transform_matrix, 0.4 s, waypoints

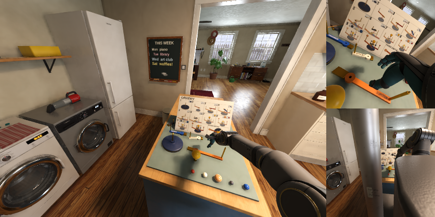R 590 57 972, 10 29 -95, 99 -16 5, 48, tips 13 10 105, 20 69 106, 5 71 105. Base. Head 17 29. Camera 26 186 1495, 84 26 -48, 30 -95 0
matrix: 0.137 0.986 0.100 0.590 0.943 -0.160 0.291 0.057 0.303 0.055 -0.952 0.972; gripper: 0.048; thumb: 0.013 0.010 0.105; index: 0.020 0.069 0.106; middle: 0.005 0.071 0.105
base: 0.000 0.000 0.000
head: 0.304 0.502

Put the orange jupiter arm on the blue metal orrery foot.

matrix: -0.076 0.997 -0.021 0.579 0.948 0.078 0.310 0.104 0.310 0.004 -0.951 0.951; gripper: 0.043; thumb: 0.013 0.011 0.105; index: 0.020 0.068 0.106; middle: 0.005 0.068 0.105
